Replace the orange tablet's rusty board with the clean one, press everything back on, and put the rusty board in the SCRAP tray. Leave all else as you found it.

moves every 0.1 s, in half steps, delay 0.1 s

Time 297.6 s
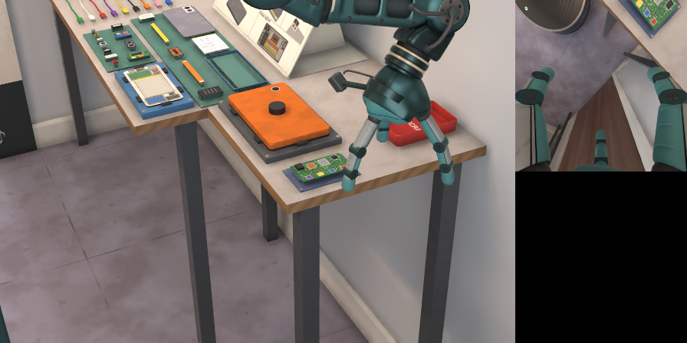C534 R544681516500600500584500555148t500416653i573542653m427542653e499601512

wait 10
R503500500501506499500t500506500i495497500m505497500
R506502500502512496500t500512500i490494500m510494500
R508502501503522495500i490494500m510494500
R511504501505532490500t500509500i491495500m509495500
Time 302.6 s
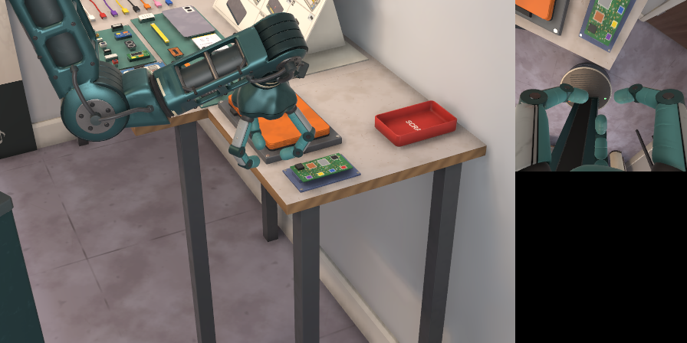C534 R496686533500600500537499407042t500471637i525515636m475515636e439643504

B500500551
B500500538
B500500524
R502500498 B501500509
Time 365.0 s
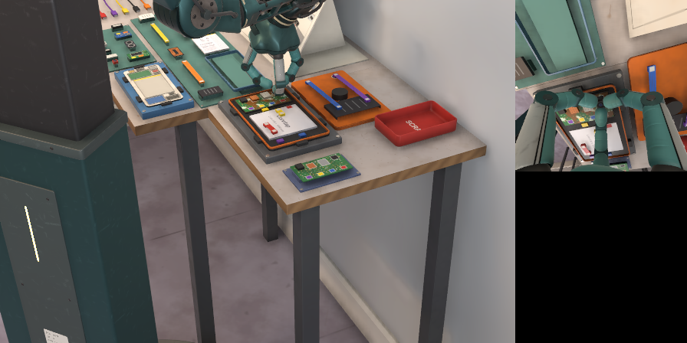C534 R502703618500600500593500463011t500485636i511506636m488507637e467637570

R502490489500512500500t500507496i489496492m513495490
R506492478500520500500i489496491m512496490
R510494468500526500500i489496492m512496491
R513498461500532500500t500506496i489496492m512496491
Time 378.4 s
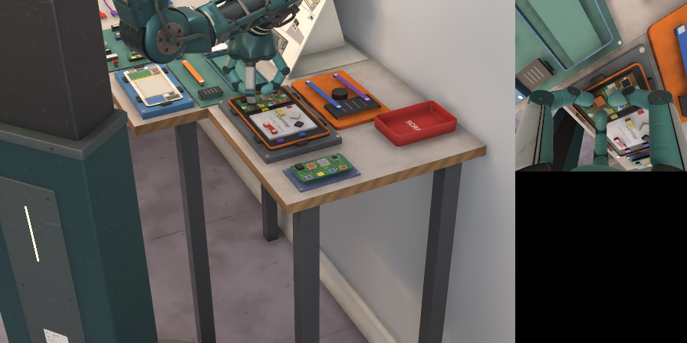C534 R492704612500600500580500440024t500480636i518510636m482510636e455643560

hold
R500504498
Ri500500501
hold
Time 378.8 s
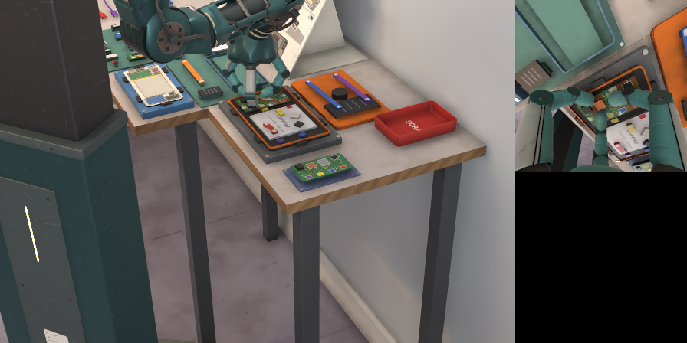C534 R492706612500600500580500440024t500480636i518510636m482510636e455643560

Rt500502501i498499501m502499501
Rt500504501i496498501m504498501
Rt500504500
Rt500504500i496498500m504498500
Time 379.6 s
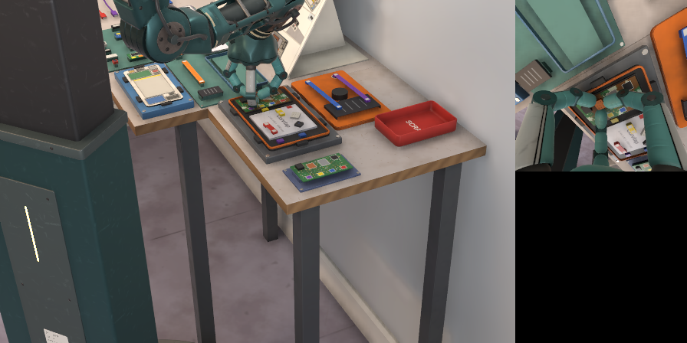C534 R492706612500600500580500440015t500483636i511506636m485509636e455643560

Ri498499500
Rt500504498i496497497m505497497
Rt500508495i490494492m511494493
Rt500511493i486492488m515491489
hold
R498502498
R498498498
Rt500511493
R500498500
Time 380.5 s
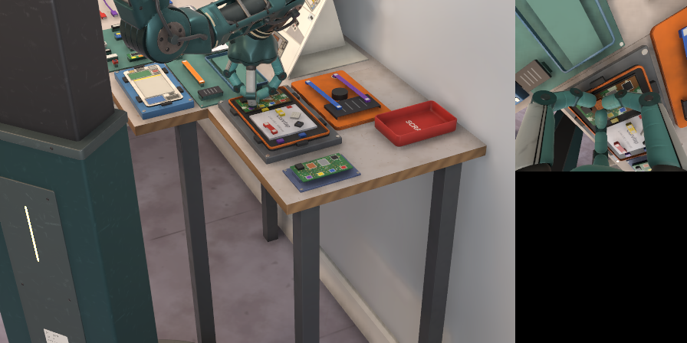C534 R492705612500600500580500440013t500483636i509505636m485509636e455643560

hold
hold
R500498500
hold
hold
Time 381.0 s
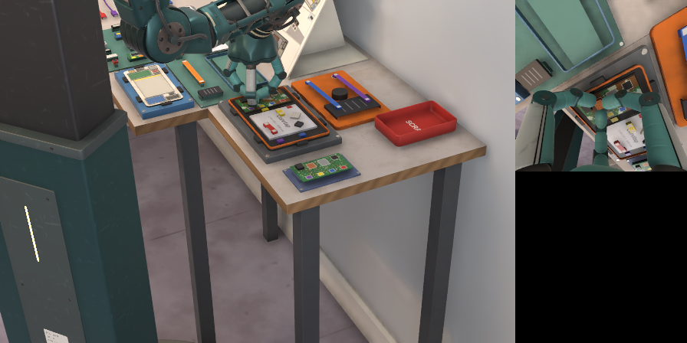C534 R492705612500600500580500440013t500483636i509505636m485509636e455643560

R498498500
hold
R500498500
hold
R500498500
R500498500
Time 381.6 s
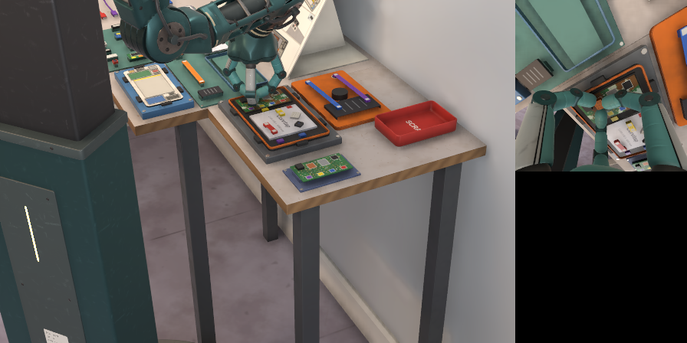C534 R492705612500600500580500440013t500483636i509505636m485509636e455643560

R500498500
R500498500
R500496500
R500496500
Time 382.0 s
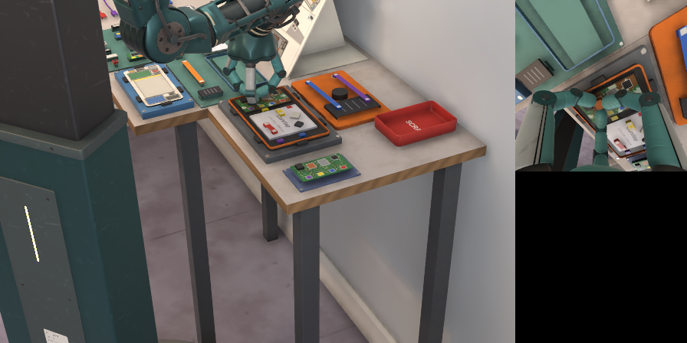C534 R492704612500600500580500440013t500483636i509505636m485509636e455643560

R500496500
R500496500
Rt500511492i487493489m516491487
R500498500
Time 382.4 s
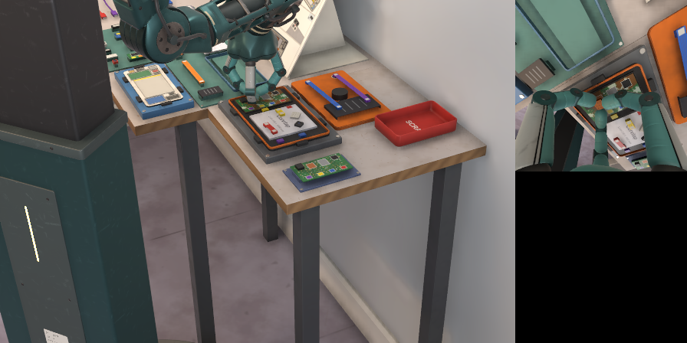C534 R492703612500600500580500440013t500483636i509505636m485509636e455643560

hold
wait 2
R500496498500504500500t500510493i488494491m514492489
R502492498500508500500t500509494i490494492m513493490
R502492491500516500500i490495493m512493491
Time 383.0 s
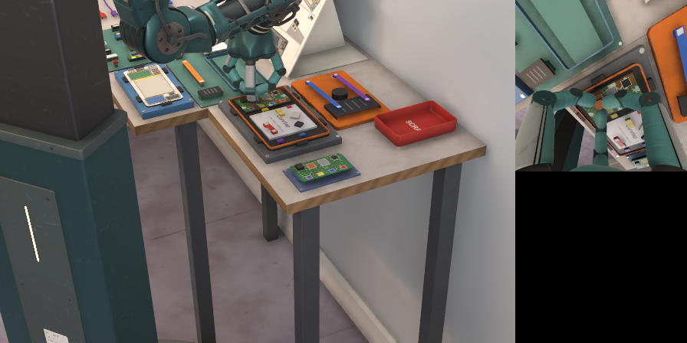C534 R492703612500600500580500439013t500483636i509505636m485509636e454643560

R505492483500524500500t500508494i491495493
R505494475500530500500t500508495i491496494m511494492
R506498468500534500500i492496494
R508500468500536500500
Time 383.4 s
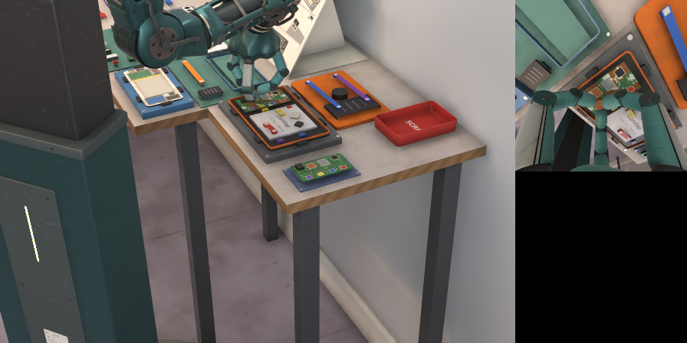C534 R493701608500600500569500428013t500483636i509505636m485509636e452644557

R508500468500538500500t500507495
R508500468500536500500
R508500468500536498500i492496495
R508500468500536498500i492496495m510494492
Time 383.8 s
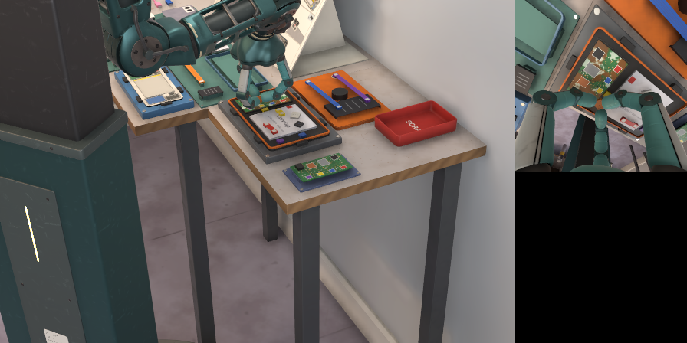C534 R494701602499600500547500412013t500483636i509505636m485509636e446645552

R508502468500536500500i493496495
R509504472500534500500
R506506477500530500500
R503510485500524500500
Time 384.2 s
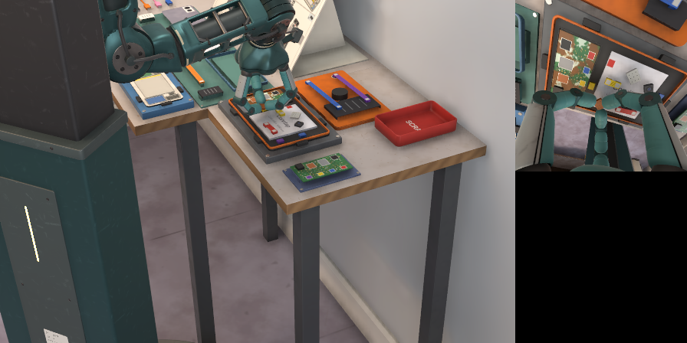C534 R496701595500600500523500403013t500483636i509505636m485509636e441645549

R500514492498516498500
R502516498498508498500
R500516500
hold
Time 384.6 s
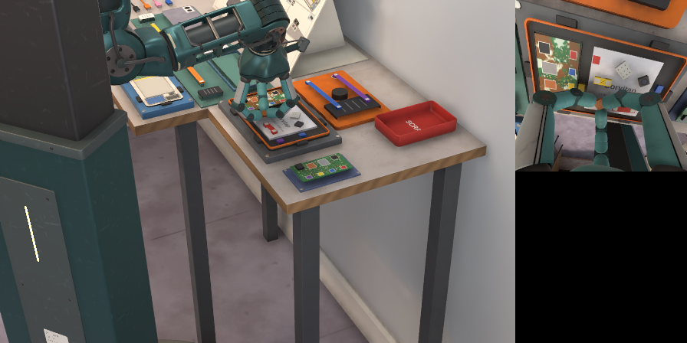C534 R497704593500600500510500401013t500483636i509505636m485508636e439645548

hold
R500500500
hold
Rt500505496i494497496m508496494
Rt500502499i498499499m503498498
Rt500499500i501500500m499500500
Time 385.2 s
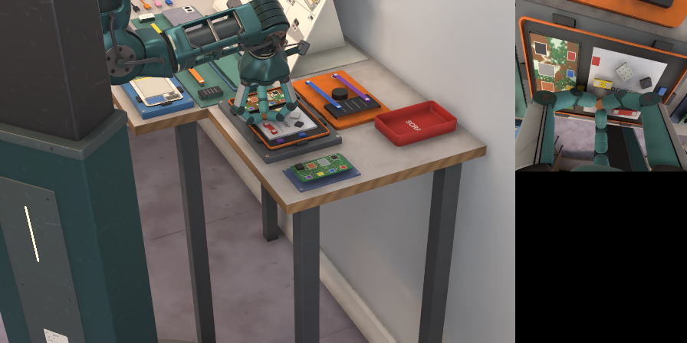C534 R497705593500600500510500401013t500483636i509505636m485509636e439645548

Rt500498500i501501500m499501500
Rt500497500i502501500m498501500
Rt500497500i503502500m497502500
Rt500499500i507504500m499501500
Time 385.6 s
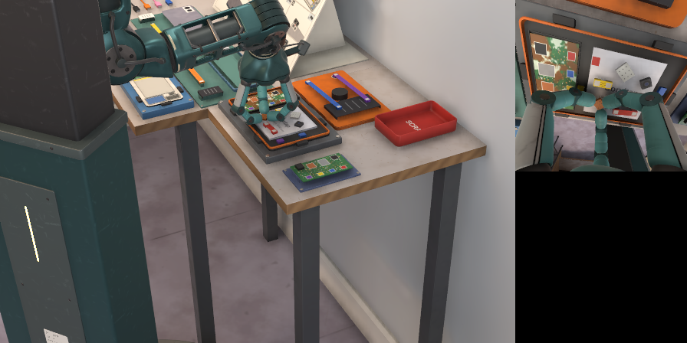C534 R497705593500600500510500401016t500481636i510506636m484509636e439645548

hold
Rt500501500
R500492500
R498482500500502500500
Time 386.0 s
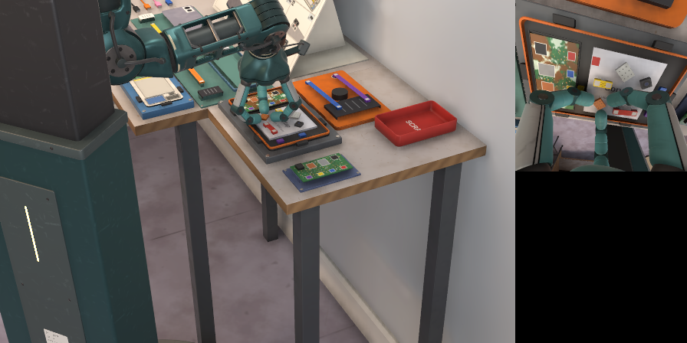C534 R497705593500600500510500401022t500480636i516509636m483510636e439645548

R497474505500508500500
R494472511500516502500
R485478525500526500500
R475486541500532500500
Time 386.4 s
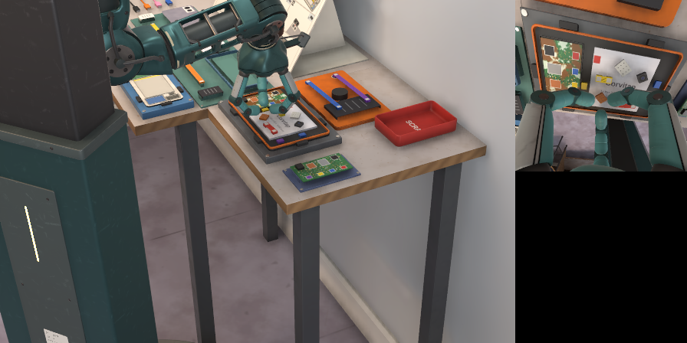C534 R496701594500600500504500400022t500481636i517510636m483510636e438645547

R469494553500534500500
R470498555502534500500
R471506550502534500500
R474516544500532500500
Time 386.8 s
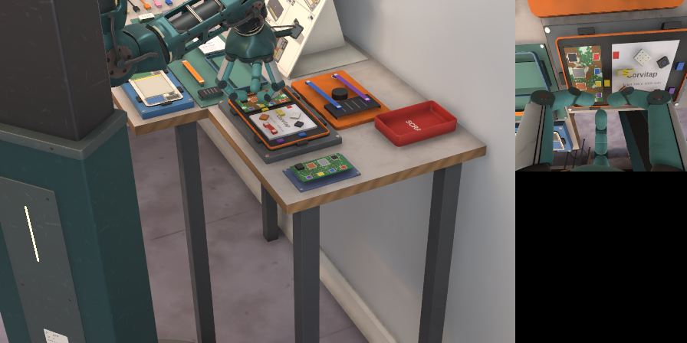C534 R490699604500600500480500402022t500481636i517510636m483510636e436645545

R483524528500526500500
R492528514502520500500
R497526505
R498520500
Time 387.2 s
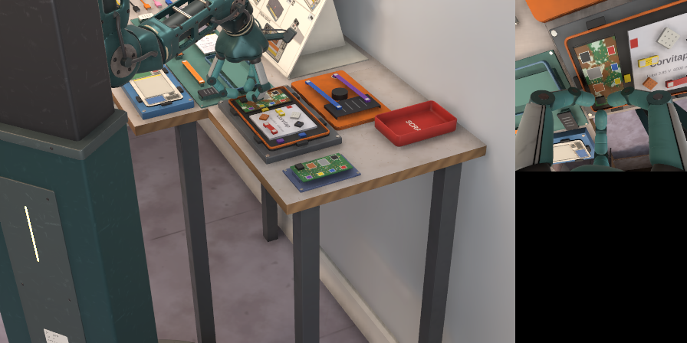C534 R487703610500600500462500408022t500481636i517510636m483510636e437645544

R500510500500500500500
hold
hold
Rt500505500i496498500m504498500
hold
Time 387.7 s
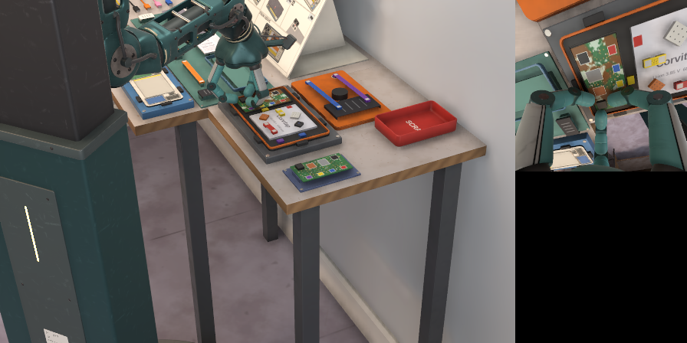C534 R487706611500600500460500408022t500481636i517510636m483510636e437645544

R500502498m504498500
Rt500504501i496498501m504498501
Ri496498501m504498501
Rt500499500i500500501m501500500
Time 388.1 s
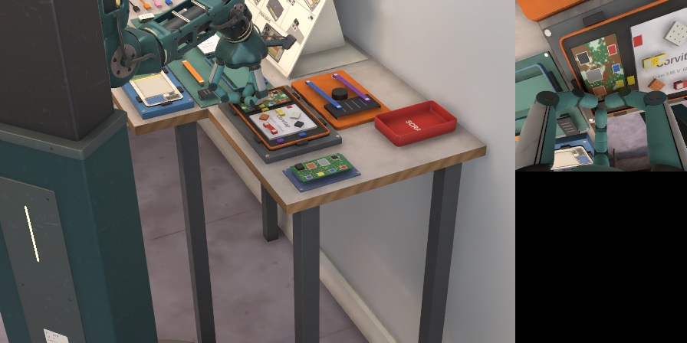C534 R487705611500600500460500408013t500486636i513508636m487508636e437645544

Rt500501497i496498496m504498496
Rt500502497
Ri497498497m504498497
R500498500i496498497
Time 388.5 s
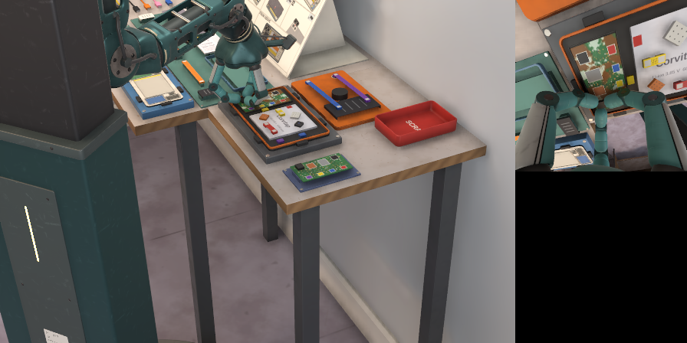C534 R487706610500600500460500408012t500486636i512507636m487507636e437645544

R500494500i495497497m505497497
R500492500t500503498m506497496
R500490500i494497496m507496496
R500484500t500504498i494496496m507496495
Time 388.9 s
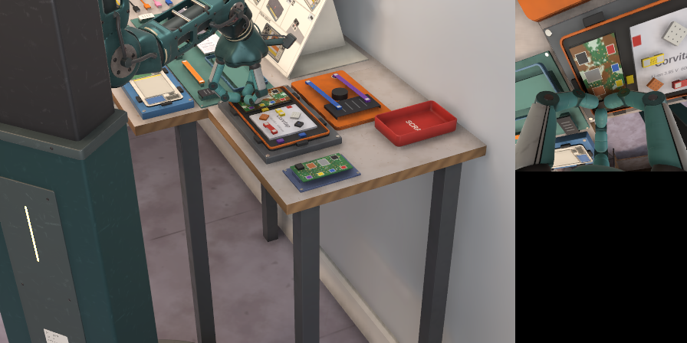C534 R487705610500600500460500408012t500486635i512507636m487507636e437645544

R504478499i493496495m508495495
R509474496t500505497i492495494m509495493
R525476493
R546480485t500506496i491495493m510494492
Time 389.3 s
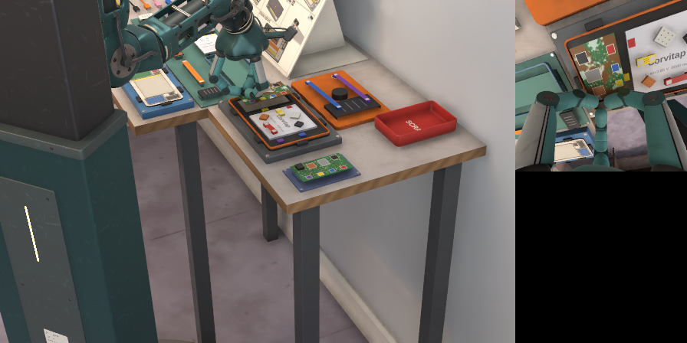C534 R487701610500600500460500408012t500487635i512507636m487507636e437645544

R569488479i490494493
R588496473
R598500469
R601500466
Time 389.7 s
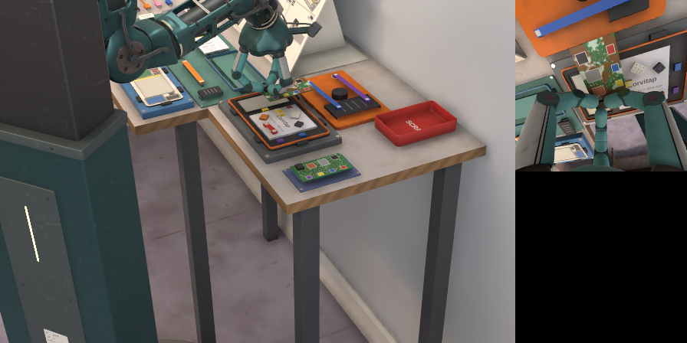C534 R501698606500600500460500408011t500487635i512507636m487507636e442645549

R600498467
R601498466
R599500467
R600500469
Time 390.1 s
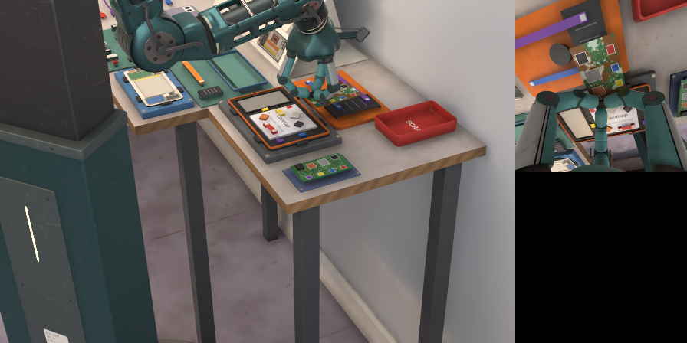C534 R522698599500600500461500408011t500487635i512507636m487507636e455643555

R600500469
R602498468
R594498470
R582498472
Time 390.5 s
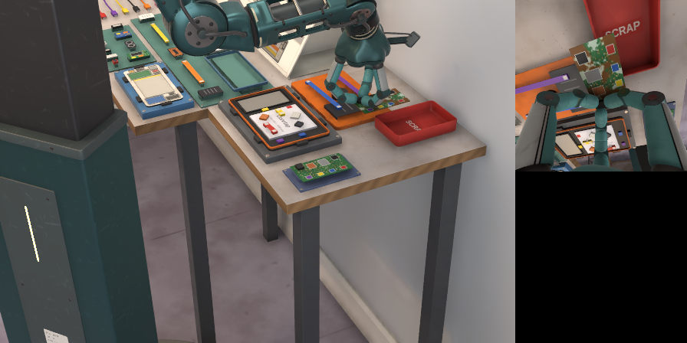C534 R544698592500600500461500408011t500487635i512507636m487507636e473638558

R563498480
R542498486
R523500492
R509500496
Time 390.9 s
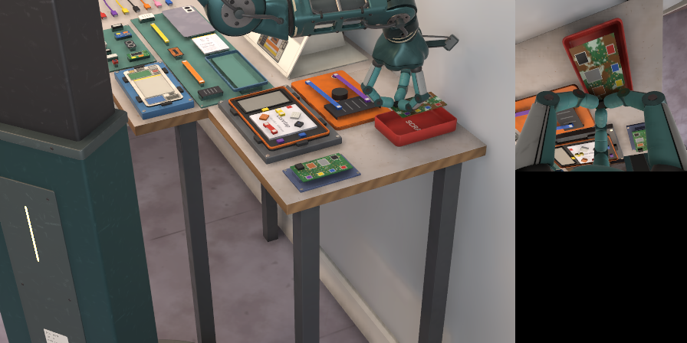C534 R558698587500600500460500408011t500487635i512507636m487507636e487630558

Rm511493491
hold
hold
R500510502
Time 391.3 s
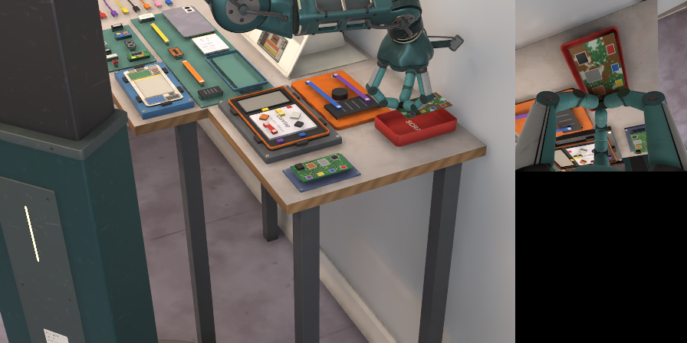C534 R559698587500600500460500408011t500487635i512507636m487507636e488630558

R502520502
R502528502500502500500
R500528500500504500500
R500524500
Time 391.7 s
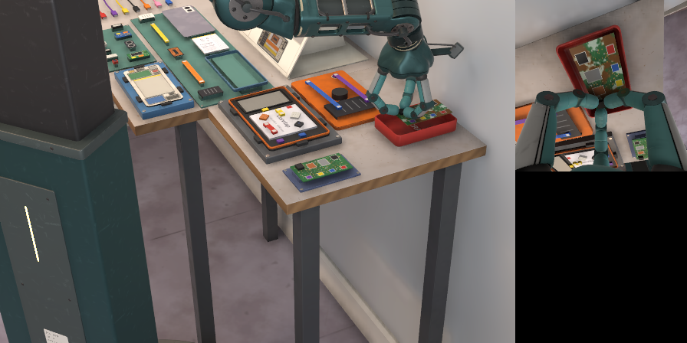C534 R559702587500600500460500409011t500487635i512507636m487507636e489629558

R500518500
hold
hold
hold
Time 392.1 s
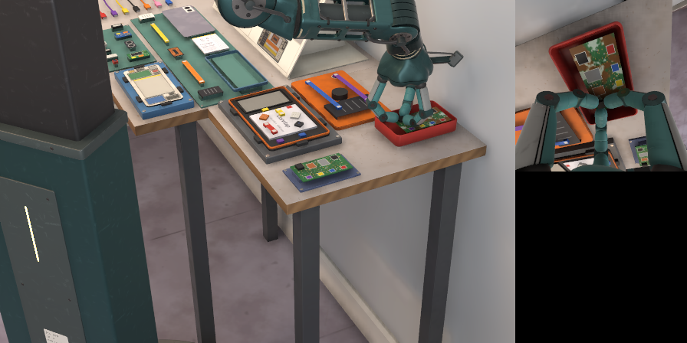C534 R559705587500600500459500409011t500487635i512507636m487507636e490628558

Rt500503499i495497497m506496496
Rt500500501i499500500m501500500
Rt500499500i501500500m499500500
Rt500498500i502501500m498501500
Rt500497499i503502500m497502500
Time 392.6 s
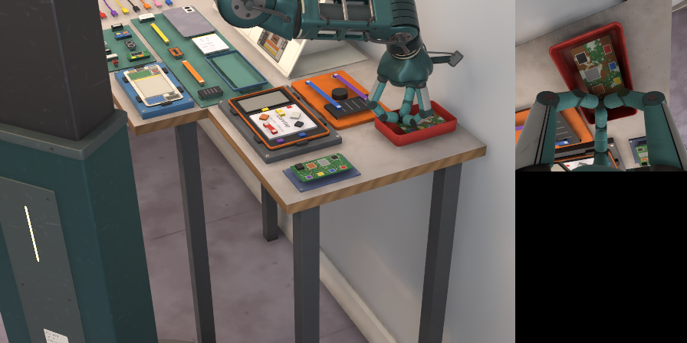C534 R559705587500600500459500409012t500486636i512507636m487507636e490628558

Rt500496500i504502500m497502500
Rt500496500
Rt500497501m498501500
R500496500
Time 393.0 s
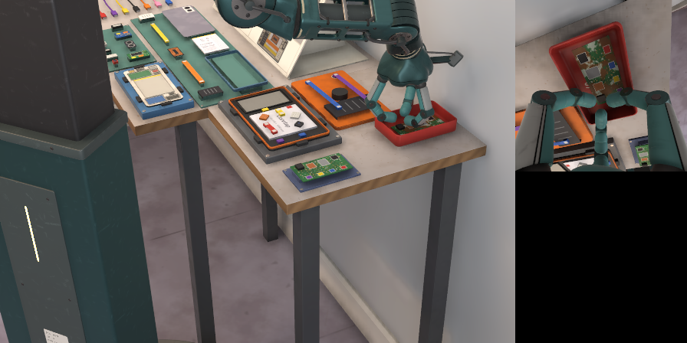C534 R559705587500600500459500409019t500482636i516509636m484509636e490628558

R500488500
R495476497
R486464492
R468464480
